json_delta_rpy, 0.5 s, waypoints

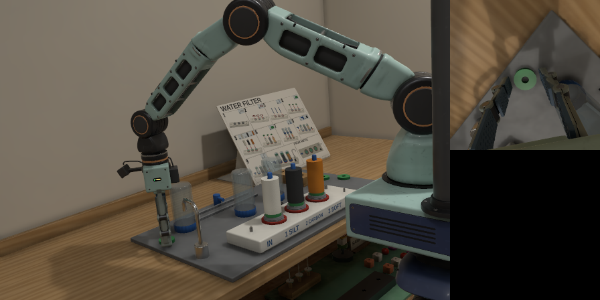R 572 240 896, 0 0 -100, 81 -58 0, 53. Base. Camera -392 891 1353, 72 -66 -22, -69 -72 -11

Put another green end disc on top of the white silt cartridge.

{"arm": {"position": {"x": 0.0, "y": 0.1, "z": 0.4}, "grip": 0.20}}
